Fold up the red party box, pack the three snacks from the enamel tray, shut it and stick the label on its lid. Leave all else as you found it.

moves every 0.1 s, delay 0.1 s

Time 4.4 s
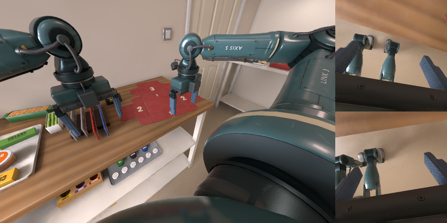C538 R512569341500600500574500567110e585515322 L445562309501600500575500566110e402522250 E459538

hold
E510501
E535503
E569506
E601509
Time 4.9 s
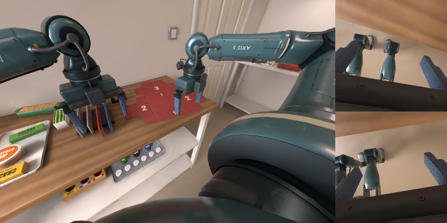C539 R520569339500600500579500561110e591515315 L451562313501600500579500561110e404522256 E463539

E619511
E620511
E602509
E568506
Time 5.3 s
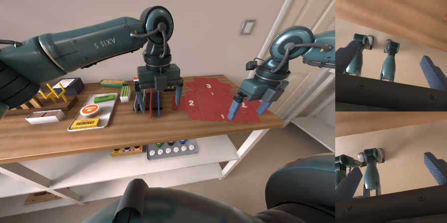C541 R569568316500600500598500519110e621514262 L496561324501600500598500518110e427521296 E490541

hold
hold
hold
hold
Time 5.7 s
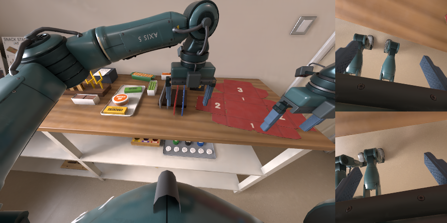C542 R583567302500600500600500501110e626513240 L512561323500600500600500501110e440521307 E500542

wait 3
R500496500e500496500 L500496500e500496500
R500489500e500489500 L500489500e500489500
R500481500e500481500 L500481500e500481500
R500475500e500477500 L500475500e500477500
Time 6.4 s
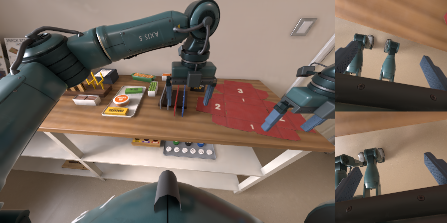C542 R584567302500600500600500501110e626514240 L513561323500600500600500500110e441522307 E500542

R500471500e499474500 L500472500e501474499
R500475500e499476500 L500475500e501476499
R500479500e500479500 L500478500e500479500
R500481500e500480500 L500480500e500480500
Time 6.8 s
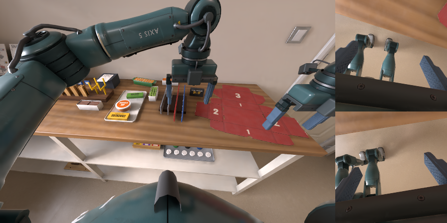C542 R584565302500600501600500501110e625513240 L513559323500600500600500500110e441521307 E500542

R500484500e501481500 L500484500e500482501
R500491500e501487500 L500491500e499488501
hold
hold
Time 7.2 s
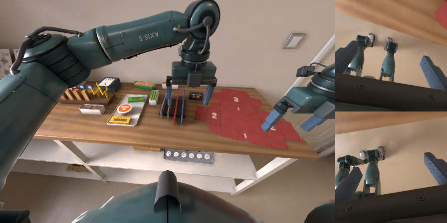C542 R584567302500600500600500501110e626513240 L513561323500600500600500500110e441521307 E500542

hold
hold
hold
B501498499
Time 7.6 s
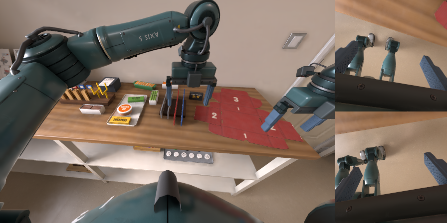C542 R584567302500600500600500501110e626513240 L513561323500600500600500500110e441521307 E500542

B503494496
B505489492
B507484488
R501500500 B509479485
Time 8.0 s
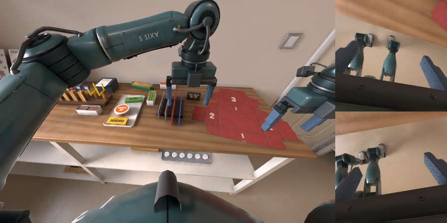C542 R584567302500600500600500501110e625513240 L513561323501600500600499500110e440521306 E500542

B510475483
B512471480
B513468477
B515465475
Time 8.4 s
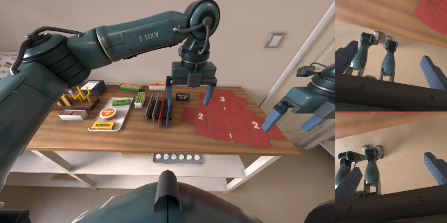C542 R584567302500600500600500501110e624513240 L513561323501600500600499500110e438521306 E500542

B515463474
B516462473
B516461473
B516461473
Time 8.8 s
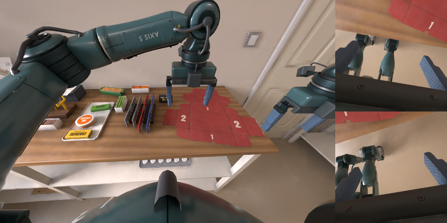C542 R584567302500600500600500501110e623513240 L513561323500600500600500500110e438521305 E500542

B516462474
B515464474
B514466476
B513468478
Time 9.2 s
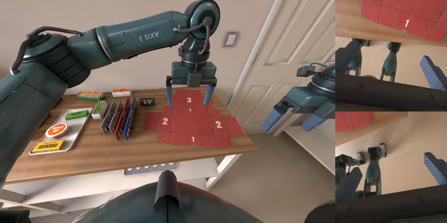C542 R584567302500600500600500501110e624513240 L513561323500600500600500500110e438521306 E500542

B512472480
B510476483
B508481486
B506485490
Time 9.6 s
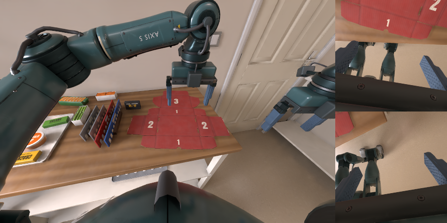C542 R584567302500600500600500501110e624513240 L513561323500600500600500500110e439521306 E500542

B504490493
B502495496
hold
hold
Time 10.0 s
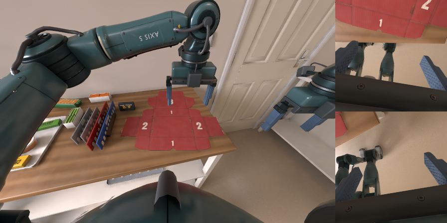C542 R584567302500600500600500501110e625513240 L513561323500600500600500500110e440521307 E500542

hold
hold
hold
hold
R502500501500501501500
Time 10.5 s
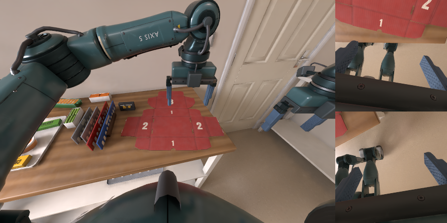C542 R584567302500600500600500501110e625513240 L513561323500600500600500500110e441521307 E500542

R505501503501503503500
R508502505501505505500e504510495
R510503506501506506500e505513494
R512504508502508507500e506518493
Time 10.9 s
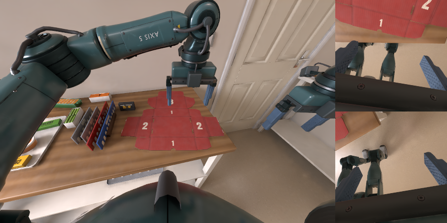C542 R585567303496600501600504497110e627516239 L513561323500600500600500500110e441521307 E500542

R514507510502509509500e507523493
R515511512501509511500e507528496
R515514513501509512500e507534497
R513518515501510513500e505535501
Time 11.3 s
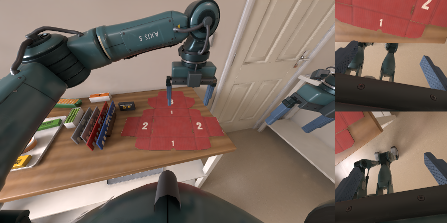C542 R591570308483598505597517485110e629525236 L513561323501600500600499500110e441521307 E500542

R509521518500509514500e504538505
R503525520499507515500e502540511
R497528523498505515500e499540517
R490530526498504514500e495538524
